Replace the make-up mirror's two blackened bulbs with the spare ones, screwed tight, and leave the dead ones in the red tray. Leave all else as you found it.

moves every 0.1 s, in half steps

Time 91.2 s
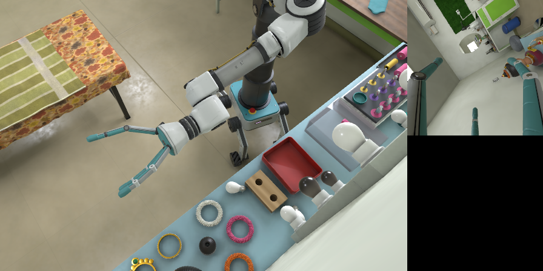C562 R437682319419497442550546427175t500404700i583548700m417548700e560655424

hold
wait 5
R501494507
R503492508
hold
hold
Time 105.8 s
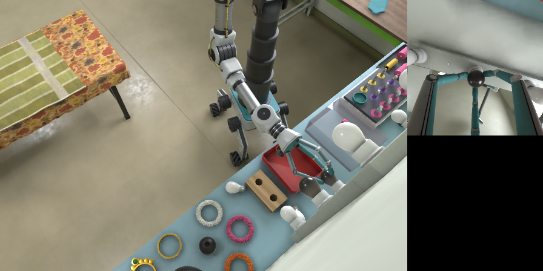C562 R589751344563500423577487563037t500476699i525514699m481511699e508755483

R500504508410500608500
R499504507410500608500m524495492
R499504507410500608500
R497504506409502610500
R496504504409502610500
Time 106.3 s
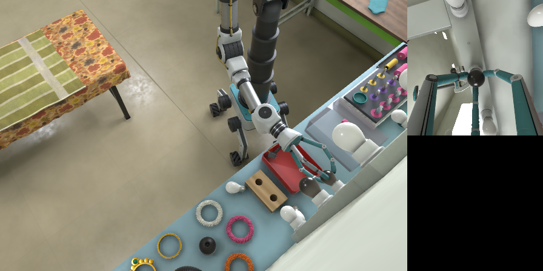C562 R589752345564500423547579539037t500476699i526513699m482512699e515755486

R493502504409502610500m522495493
R493502504412500607500
R492500503417500598500
R492498503426500587500
R492496503441502568500t501519495i472480490m521494493
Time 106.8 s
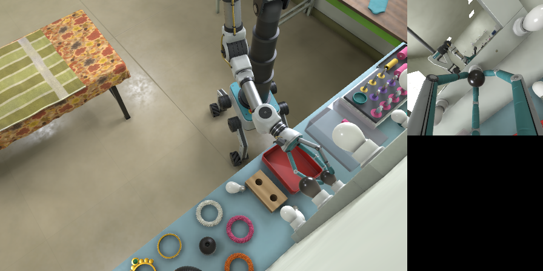C562 R590753345564500423475595480037t500476699i526513699m482513699e520756488

R492496503458502548500
R492494503476500527500
hold
R493494501496500504500t501518494i472480489m520494493
hold
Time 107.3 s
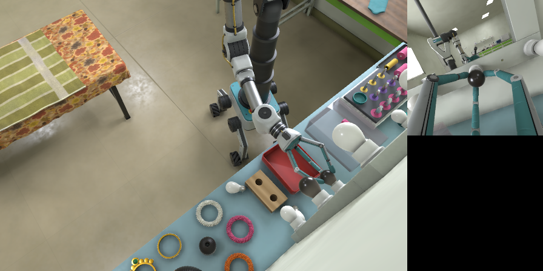C562 R589753345564500423455581463037t500476699i526514699m482513699e520756488

Rt501518494
Rt501518494
R500496503500500500500t501518495
Rt501518495
Rt501518495m519494493
Rt501518495
R500496503500500500500t501518495
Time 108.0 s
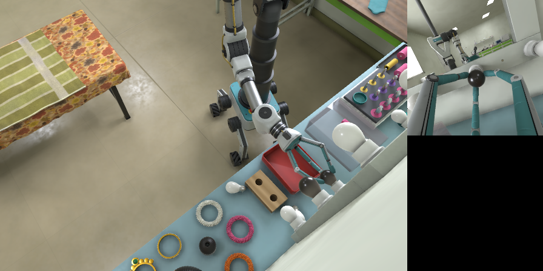C562 R590753345564500423454580462037t500476699i526514699m482512699e520756488

Rt501518495
Rt501518495
Rt501518495
Rt501513497i480486494m514496496
R497496503t500504499i494496499m504499499
R494494503500500497500t500499500i501500500m499500500
R494494500501500496500t500499500i501500500m499501500
R497494500510500487500t500498500i502501500m499501500
R499494499535500459500t500498500i502501500m499501500
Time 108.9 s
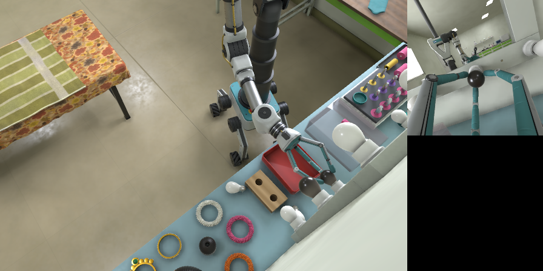C562 R589752345564500423456582464042t500474699i527515700m478514699e521756488

R500496500562500426500t500493500i505503500m494504500
R501496501580500405500t500488500i507505500m488506500
R503498503587500395500t500490500i505503500
R501498504590500392500t500496500i501501500m494502500e482500493
R501498504590500392500m499499500
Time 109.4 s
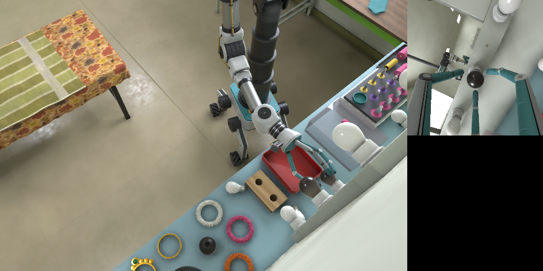C562 R589752345563500423518597515064t500462699i534519700m467520699e516756486

R500496503590500392500
R503496503590500392500
R501496501591500390500
R503496503591500390500
R500498503591500393500
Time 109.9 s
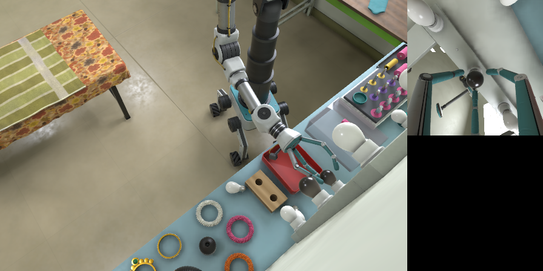C562 R589752345563500423574528561063t500462699i533519700m467519699e510755484

R500498503591500393500
R500498503590500392500
R503498503590500392500
R503498503590500392500
R503496503590500392500
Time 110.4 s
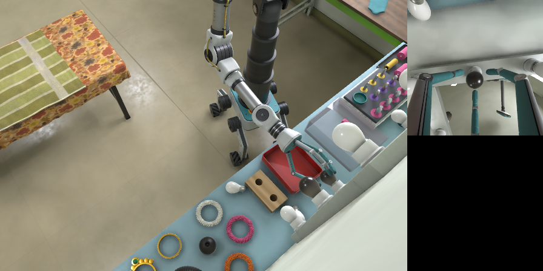C562 R589752345563500423556431546063t500462699i533519700m467519699e502754481

R500498503590500392500
R500498503590500392500
R501498504588500393500
R501498504590500395500
R503498503588500393500
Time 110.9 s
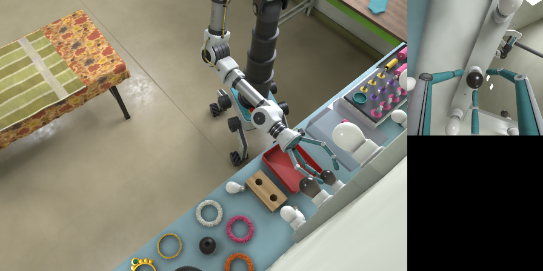C562 R589752345564500423482403486063t500462699i533519700m467519699e499753480

R501498501590500392500
R503498503590500392500
R500498503590500392500
R500498503588500393500
R501498501588500393500e507502504
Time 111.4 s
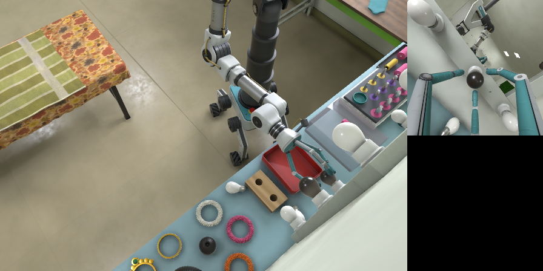C562 R589752345563499423426470440063t500462699i533519700m467519699e501754482

R503496503588500393500
R503496503590500392500t500502500i498499500m502499500
R501496504590500392500t500504500i494497499m505497499
R501498504587498395500t500509498i487493497m513493497
R501498504581498403500t500503500i498499500m503499500
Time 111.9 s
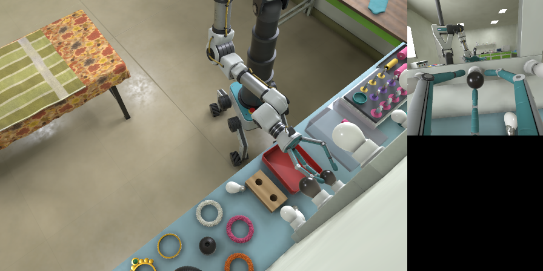C562 R589752345563499423443567453050t500467699i527515699m473515698e505755485

R501498501572500416500t500505500i495497500m505497500
R503496503556500435500t500510499i488493498m512493498
R503496503539500454500t500517496i480488494m520488494
R501496504521500476500t500497501i503503501m496502501
R501496504508500489500t500495502i504504501m494502502
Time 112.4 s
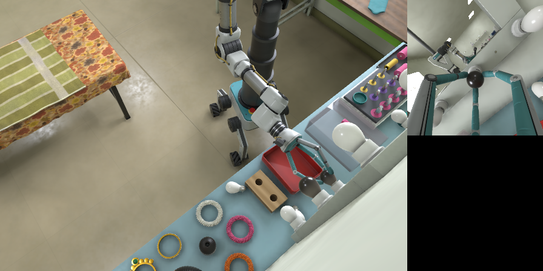C562 R589752345563500423483598486040t500474698i523513699m478514698e513756488

Rt500494502i505504501m493502502
Rt500502501i501501501m498500501
Rt500506500i500499500m501499500
Ri500499500
Rt500506499m501500499
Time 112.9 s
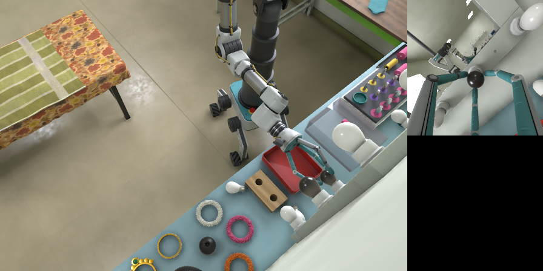C562 R589752345563499423485598487045t500474700i527515700m474515700e513756488

Rt500506498i492496498m508496498
Rt500514496i482490495m518490495
Rt500520493i474485491m525486491
Rt500521493i475486491m524486491
R500500503494500509500i475486491
R500500503469500540500
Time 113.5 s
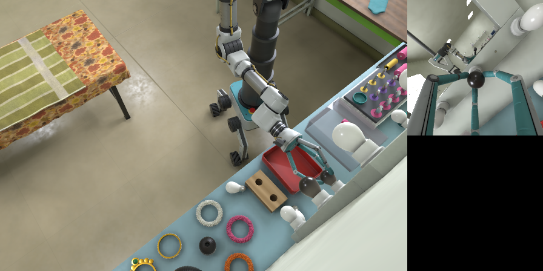C562 R589752345563500422484598486037t500477699i523514699m478512699e514756488

R500500503438500574500m524488492
R499500504419500597500i477485492
R499500504412500607500
R497498503409500610500
R497498503407500611500
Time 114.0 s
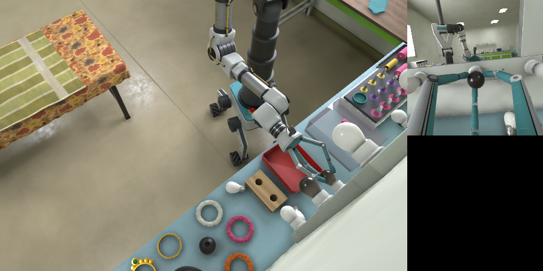C562 R589752345563500422433550446037t500477699i523513699m478512699e505755484

R497496503407498611500
R497496503407498611500
R499494504407498611500
R499494504406500610500
R499494504406500610500i477484491m525488491
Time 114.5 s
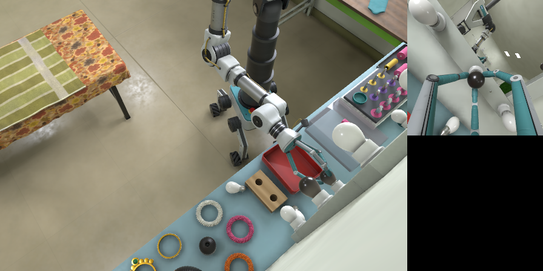C562 R589753345563500423433450445037t500477699i523514699m478512699e500754481

R499492504407498608500
R500492506409498610500
R500492506407498611500
R501492507407500611500
R501492507407500611500
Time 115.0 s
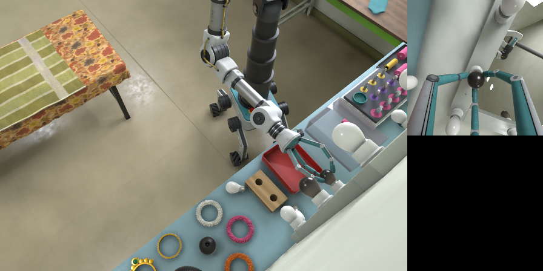C562 R588753345564501423500400499037t500477699i523513699m478512699e499753480

R503492508409500610500
R503494508409498610500
R503494508407498611500e526506511
R503496508407498611500t500520494i478483492e533508515
R504496510407498611500e538508518
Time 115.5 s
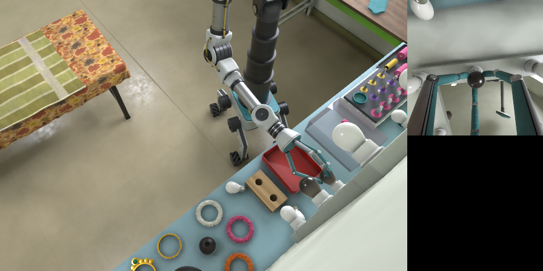C562 R588752344563501422563440550037t500476699i524513699m478512699e503754482

R504498510409498610500e538506518
R503498508409500610500e541506521
R503500508407500611500e543506519
R501500510407500611500e543506519
R501500510407500611500
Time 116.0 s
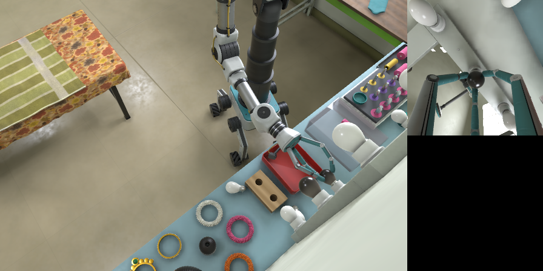C562 R588752345563500422568549555037t500476699i524512699m478512699e511755485

R500500508409500610500
R500502508409500610500i476485492m523488492
R499500507409500610500
R499500507410500608500
R497500506417500601500
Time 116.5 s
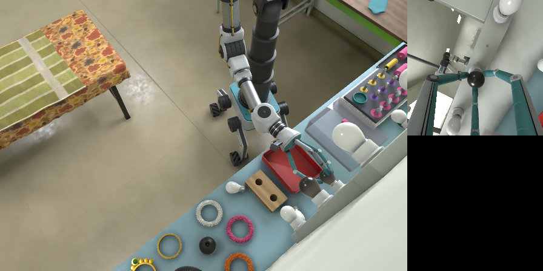C562 R588752345563500423502600501037t500477699i525512699m479513699e518756488

R497500506426500590500i475485491m522486492
R499498504444500568500
R501496504459500547500
R501496504478500526500
hold
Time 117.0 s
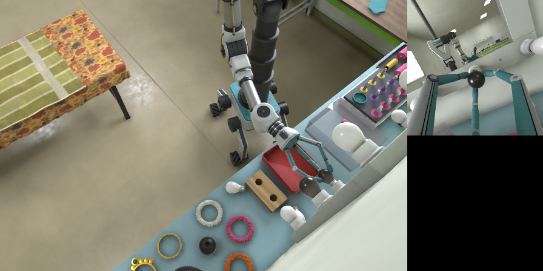C562 R588752346563500423456582464037t500477699i525513699m479513699e519756489

hold
R501496501499500501500
hold
Rm521485491
R492498514t500515496i479488493m517487494
R476498533t500513497i482489495m514489495e483506528
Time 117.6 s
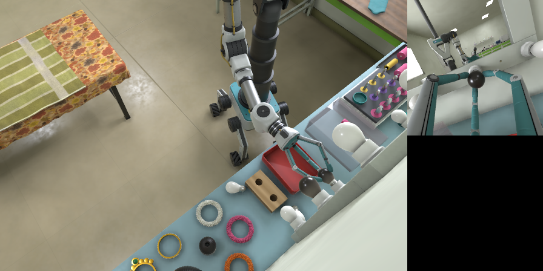C562 R587752347563500423455581463038t500477699i524513699m479512699e519756489

R465500547504498501500t500511497i485490495m512491496e458508537
R464498551509498503500t500510498i487491496m510492497e431506530
R471502544517496506500t500509498i488492496m509493497e401500509
R483506537523494508500e391494488
R493508533533490512500t500508498i489493497m508494497e408488471
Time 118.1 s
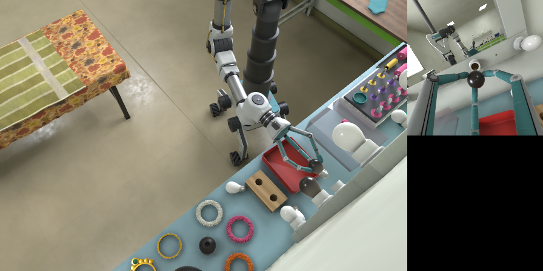C562 R581754356565510425453583470038t500476699i524513699m478512699e504757494

R500514531544488518500i490493497e445488465
R502522527557490522500e483490452
R503532523565492528500i491493497m508495498e504486434
R507538518571494531500e515480411
R510538515572494532500e522470392
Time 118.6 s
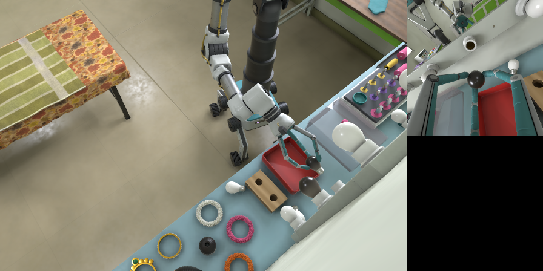C562 R582763362565550442440580502039t500476699i524513699m477512699e499754484

R514542514570496532500e527464384
R516546513565496533500e535458385
R516548510557498531500
R514546508547500527500
R511544508534500520500
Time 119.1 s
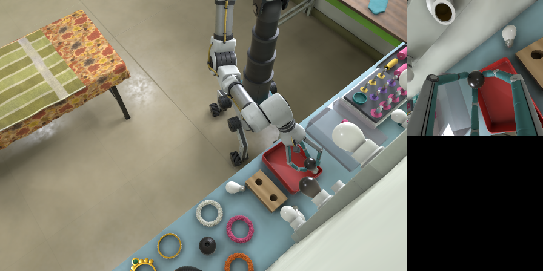C562 R584775366551581472425558531039t500476699i525513699m477512699e506747462

R509538506521500513500
R506528506510500507500
Rt500507498m507495498
R501504504501500501500
hold
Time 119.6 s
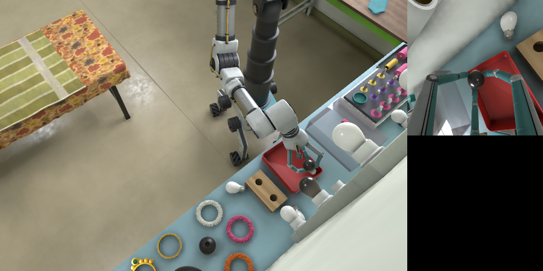C562 R585781366548585478423552535039t500476699i524513699m477512699e508744458

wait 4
R499498501t500508498m506495498
hold
hold
hold
R503498503
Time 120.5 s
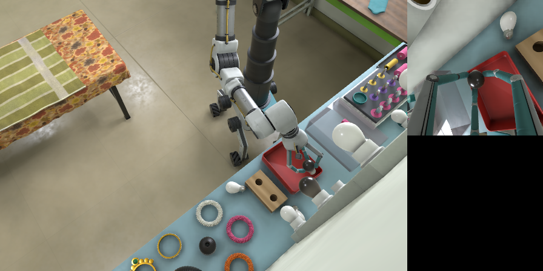C562 R585781366548585478423552535039t500476699i524513699m477512699e508744458

R503506503
R504516501
R504528501e507504507
R504536501e507506510
R500540503e504508513
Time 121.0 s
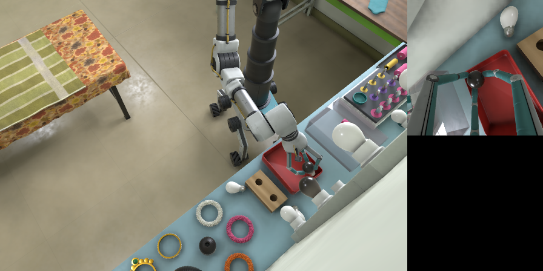C562 R585785366548585478422552535039t500476699i524513699m477512699e509745459

R494540506
R489534509
R486524509
R485518510
R489516509t500505499i493495498m505497499
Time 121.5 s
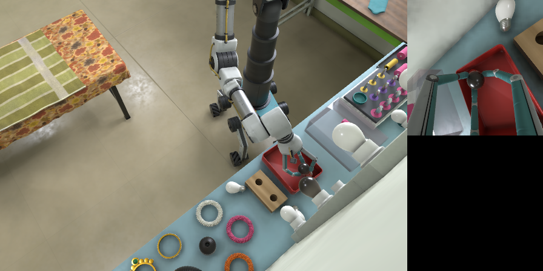C562 R583792367548585478423553535038t500476699i524512699m477511699e508747462

Rt500502500i498499500m502499500
R497504503t500499500i500501500m500501500
Rt500499500i501501500m499501500
Rt500498500i501501500m498502500
Rt500497500i502501500m498502500
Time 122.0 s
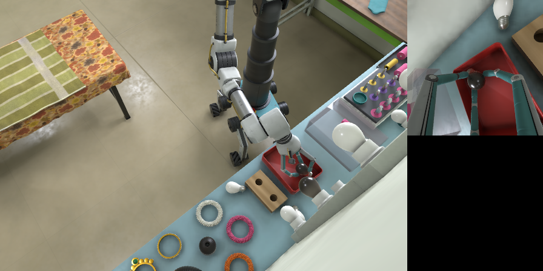C562 R582793367548585478423552535043t500474699i526514699m475513699e507747463

Rt500494500i504502500m496503500
Rt500494500i504503500m496503500
hold
Ri500501500m499501500
hold
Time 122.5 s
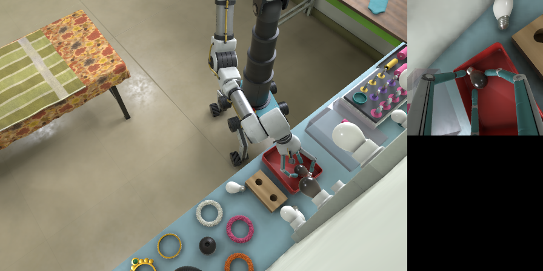C562 R582793367548585478423552535054t500467699i530517699m471516699e507747463

hold
hold
R494472506t500497500i501501500m499502500
R482446507
R455420509501506501500e470496496
R427412509501514501500e459496499
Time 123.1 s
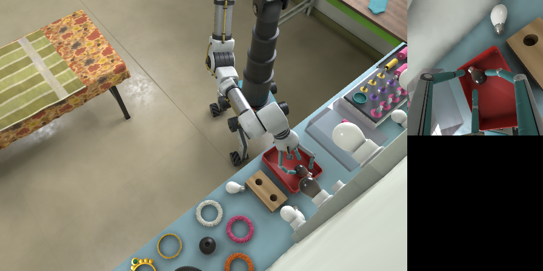C562 R577784368547585477423552537057t500465699i530518699m470518699e504746462

R400418505503522503500e449496503
R378430501504526504500e439494508
R368448497506530503500e438494512
R364460493506534503500e438494515
R361476490504536501500e439496519
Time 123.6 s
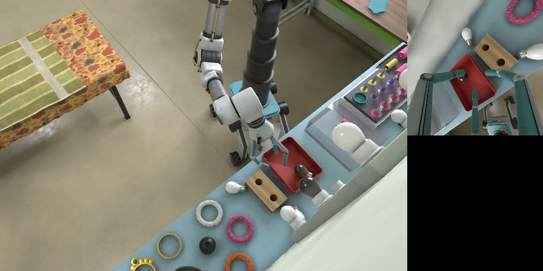C562 R550772367540587471432550554058t500464699i530518699m470518699e492746465

R360486485503536503500e444496520
R360500483503538503500e448496524
R364512478503538503500e455496523
R375528475503538500500e465500524
R388542471500534500500e475502520
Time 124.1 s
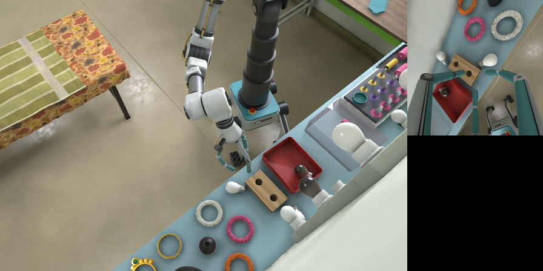C562 R523774362531588464447548570058t500464699i530518699m470518699e482745470

R416554471500528500500e489504517
R445560471499520501500e500504508
R474556478499512501500
R493546482499508501500
R501526490
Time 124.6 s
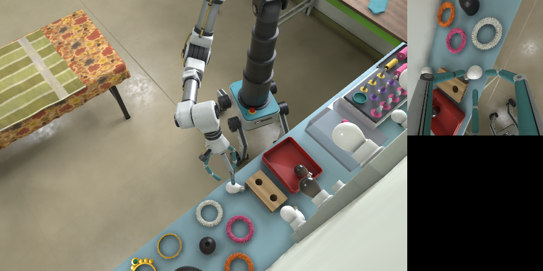C562 R511787356526588460458548577058t500464699i530518699m470518699e481746472

hold
hold
hold
R504506499
R507516496
R510528490e496494490
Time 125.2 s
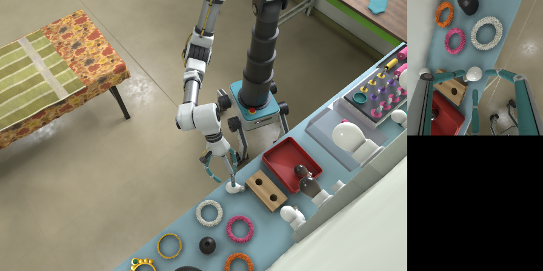C562 R511789355525588459459548577058t500464699i530518699m470518699e482746472

R513532487t500502500i498499500m501499500e487490487
R511532486500500500500t500503500i496498500m503498500e489490486
R510528487t500507499i491494498m509494498
R508522491t500501500i499499500m501499500
R506516494t500505499i495497499m505497499
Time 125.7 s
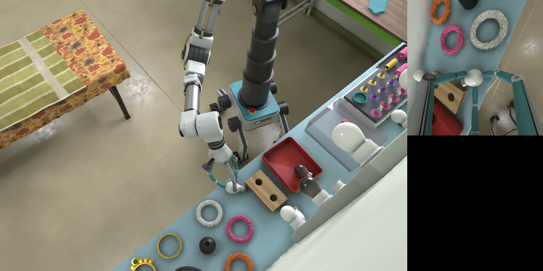C562 R513796352525588460459548578044t500470699i524514698m476514698e481745470

R504508499t500500501i500500502m499501502
Rt500503501i497499501m502499501
Rt500498501i497499501m502499501
Ri495497500m504498500
Ri500499500m504498500
